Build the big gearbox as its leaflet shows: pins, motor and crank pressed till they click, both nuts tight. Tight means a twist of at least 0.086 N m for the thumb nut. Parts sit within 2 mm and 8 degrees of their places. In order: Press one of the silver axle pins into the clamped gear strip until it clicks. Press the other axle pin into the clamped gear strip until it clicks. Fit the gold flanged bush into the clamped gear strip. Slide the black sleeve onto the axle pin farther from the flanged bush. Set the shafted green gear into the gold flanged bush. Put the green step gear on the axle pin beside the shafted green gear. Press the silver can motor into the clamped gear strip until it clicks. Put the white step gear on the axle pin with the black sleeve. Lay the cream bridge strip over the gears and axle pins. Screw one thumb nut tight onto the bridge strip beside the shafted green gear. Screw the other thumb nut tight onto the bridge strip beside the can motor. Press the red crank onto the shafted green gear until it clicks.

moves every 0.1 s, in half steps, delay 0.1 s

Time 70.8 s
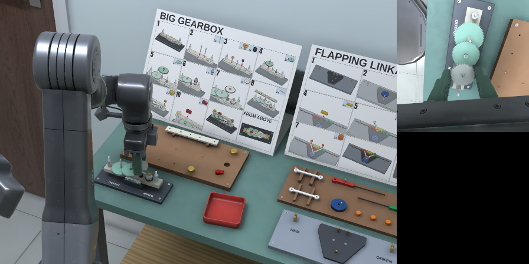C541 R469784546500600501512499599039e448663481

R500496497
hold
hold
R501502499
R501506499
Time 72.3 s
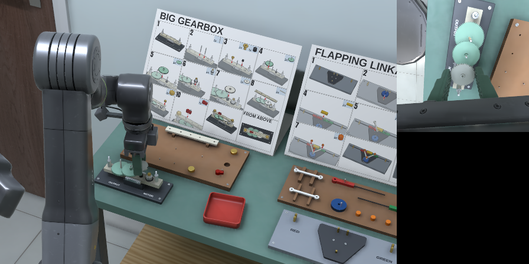C541 R470784546500600501512499599039e448663481

R499504499
R499502499
R500496497
R501494499
R500496500
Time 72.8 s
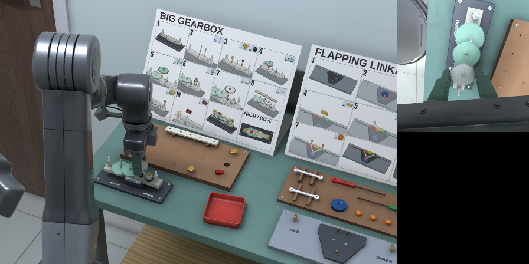C541 R470784546500600501512500599039e448662481

R500502500
R500506500
R500506500
hold
hold
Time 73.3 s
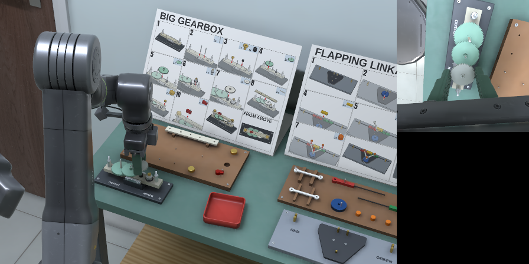C541 R469784547500600501512499599039e448663482

R500498497
R498494496
hold
R500500497
R500504497
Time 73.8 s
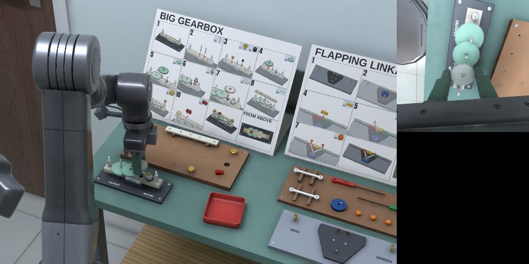C541 R469784546500600501512499599039e448662481

R499506499
hold
hold
R501504499
hold
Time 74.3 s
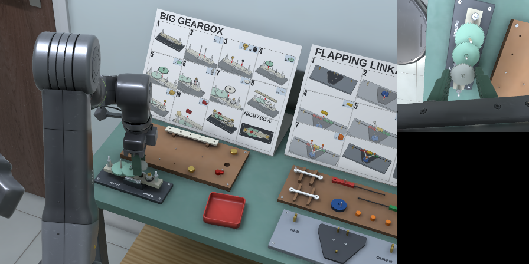C541 R469784546500600501512499599039e448663481

hold
R500498497
R500494497
hold
R503500497
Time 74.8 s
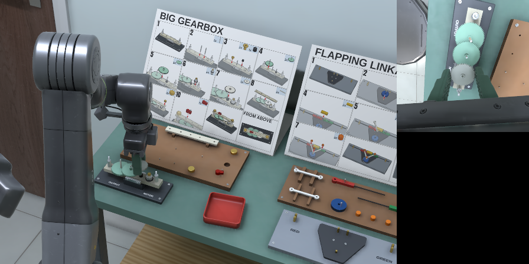C541 R469784546500600500512500599039e448662481

R503504497
R501506499
hold
hold
R499498499
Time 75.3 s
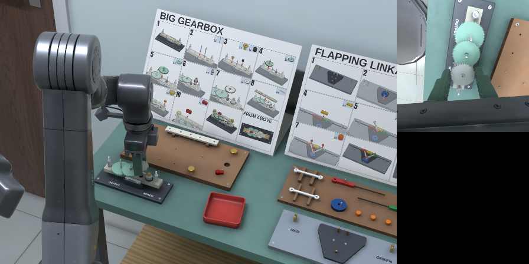C541 R470784546500600501512499599039e448663481

R499494499
hold
R499498499
R500504500
R500506500
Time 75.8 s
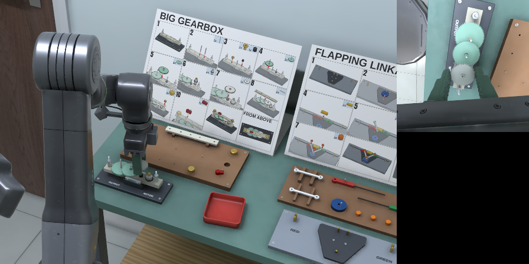C541 R469784546500600501512499599039e448663481

R499504499
hold
hold
hold
R501498499
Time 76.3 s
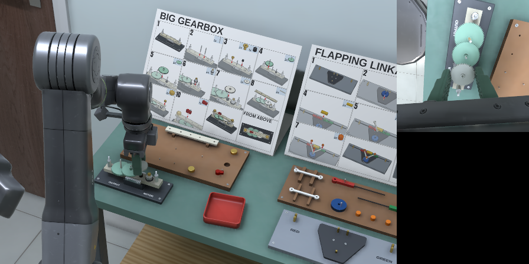C541 R469784546500600501512499599039e448663481

R501494499
hold
R501498499
R501504499
R501506499
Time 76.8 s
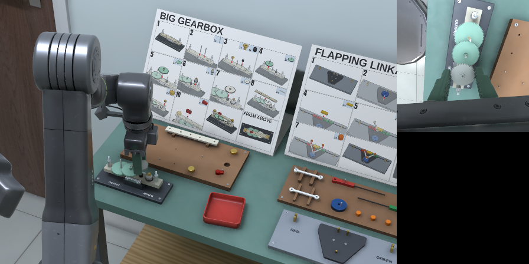C541 R470784546500600501512500599039e448663481

R500504497
hold
hold
hold
R501508499
R503516497
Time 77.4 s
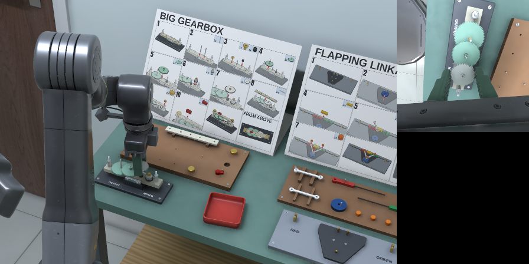C541 R470785546500600501512499599039e448663482

R503514497
R500508497500504500500
R500504497500516500500
R499500499500528500500
R499498499500536500500
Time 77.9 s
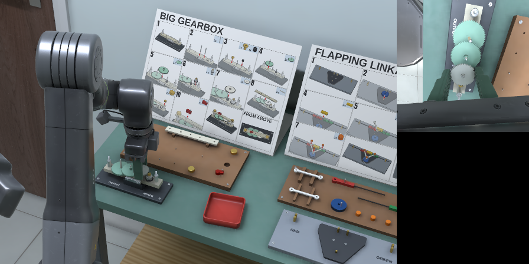C541 R470788546500600500520500598039e448664484

R499500499500534500500
R499502499500520500500
R499502499
hold
R501500499500500500500
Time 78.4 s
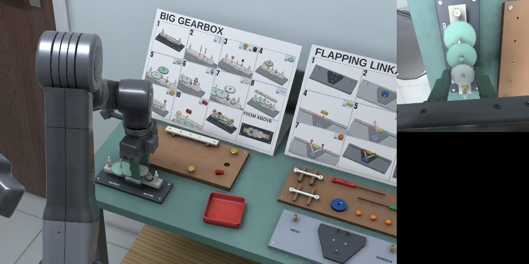C541 R470789546500600500539500592039e448664484

hold
hold
R500492497
R500484497
R500482497
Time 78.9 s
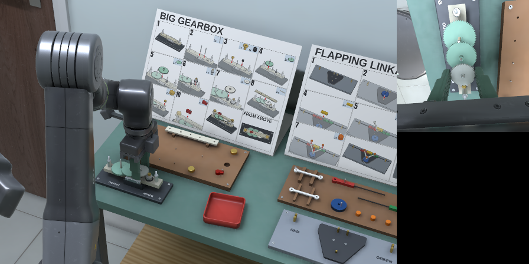C541 R470788546500600500539500592039e448664483

R500482500
R500482500
R500486497
R500492497
R497496500
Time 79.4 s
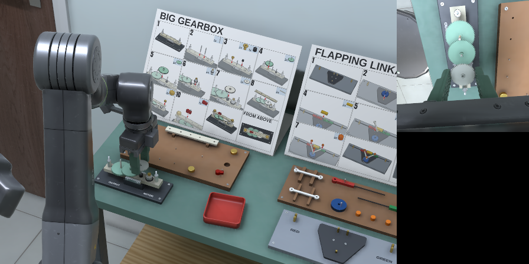C541 R470784546500600500539500592039e448662481

R487498505
R478502509
R480506506
R489508503
R493506502
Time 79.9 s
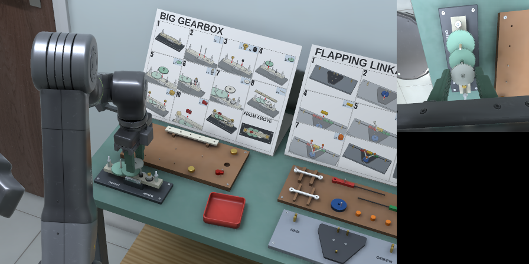C541 R466784548500600500539500592039e447663482

R494502500
R494500500
hold
R499498499
hold
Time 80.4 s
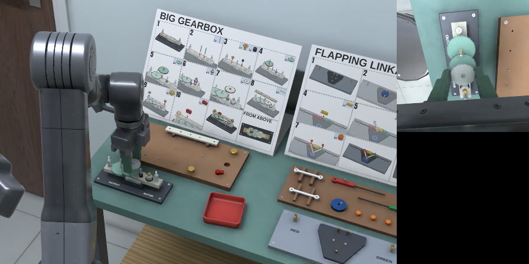C541 R465785548500600500539500592039e446663483

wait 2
R503498497
R507498495500498500500
R510492493500482500500
R511486494500466500500
R514488494500460500500
R517494491500464500500
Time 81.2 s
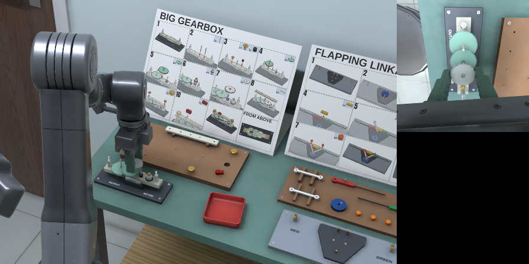C541 R467784548500600500527500596039e447663482

R515498489500478500500
R511498494
R506498497
hold
hold
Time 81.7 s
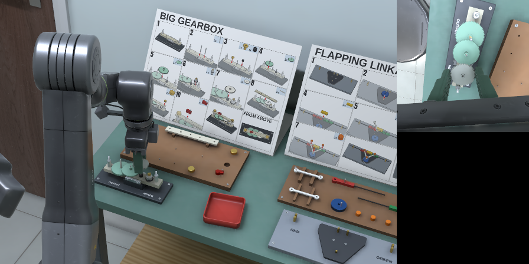C541 R470783546500600500509500600039e448662481

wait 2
R499504499
R499508499
R499510499
R500508497
hold
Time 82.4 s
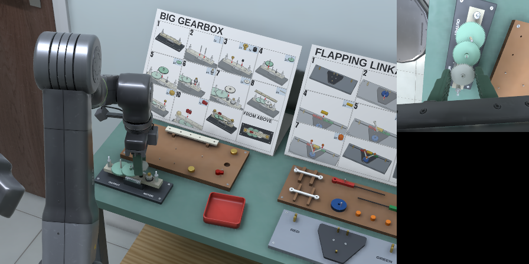C541 R470785546500600500509500600039e448663482

hold
hold
R501508499
R501516499
R501514499
R501508499500502500500
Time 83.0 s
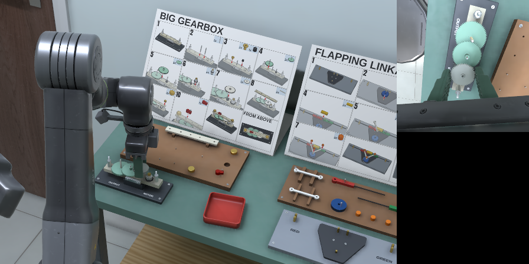C541 R470787546500600500509500600039e448664484

R500502497500516500500
R499500499501532499500
R499500499501540499500
R499500499500538500500
R499502499500524500500
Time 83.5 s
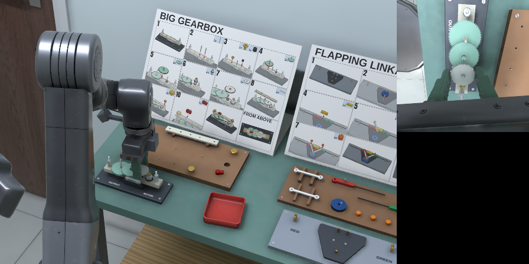C541 R470788546500600500533500594039e448664484

R499502499
hold
R500500497
hold
hold
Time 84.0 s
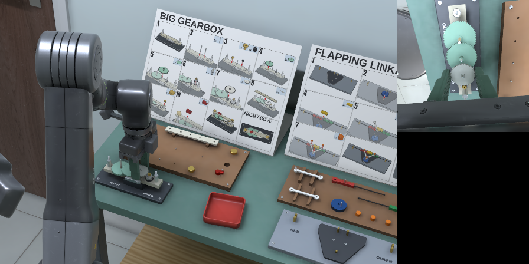C541 R470789546500600500539500592039e448664484

hold
R500502500
hold
R501502499
R500500497
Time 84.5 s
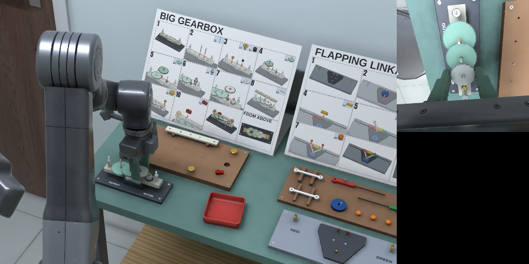C541 R470789546500600500539500592039e448664485

hold
hold
R500500497501500501510
R501500499501500501508
hold
R499500499
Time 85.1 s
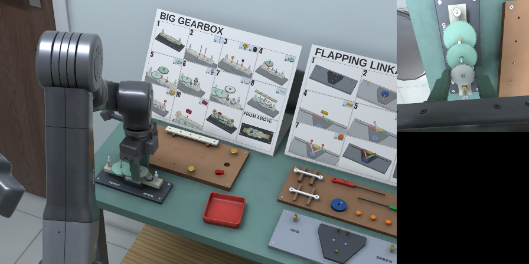C541 R470789546500600501539499592039e448664485

hold
hold
hold
hold
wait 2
R501476501
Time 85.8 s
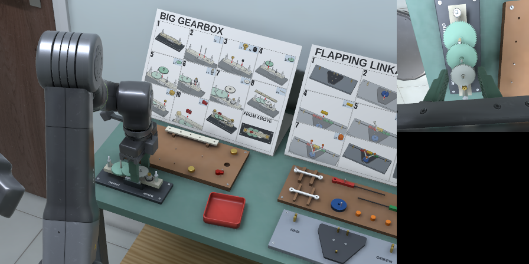C541 R470790546500600501539500592047e448664485

R509456508500500500483
R531460537
R554474571
R566488585
R567494586
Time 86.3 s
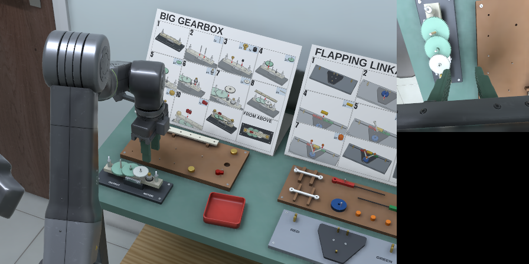C541 R480781560500600500539500592030e453667490

R564500587
R564504587
R566512585
R561518578
R545526558
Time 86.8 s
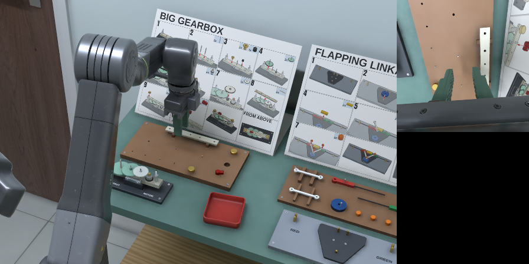C541 R498784584499600500539500592030e462683509

R527528536
R513518515
hold
hold
hold
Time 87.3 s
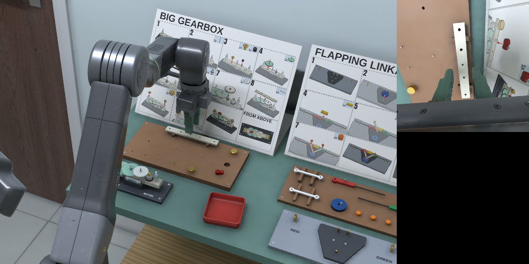C541 R501788589500600500539500592030e465688514

R499498499
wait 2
R499518499
R500536500
R500536500
R500522497
